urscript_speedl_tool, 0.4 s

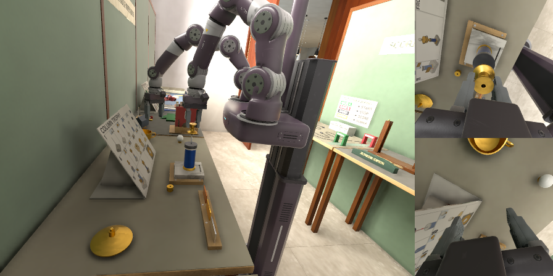R -259 280 1077, 0 100 0, 64 0 77, 78. L -37 237 837, 0 100 0, 96 0 28, 32. Base. Camera 484, 4 33 94, 99 -11 0

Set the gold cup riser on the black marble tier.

speedl(in_tool([0.000, 0.000, 0.000, 0.00, 0.00, 0.00]), a=5) # right
rq_move(43) # right
speedl(in_tool([0.000, 0.001, 0.022, 0.00, 0.00, 0.00]), a=5) # left
rq_move(255) # left
set_base([0.000, 0.000, 0.000])
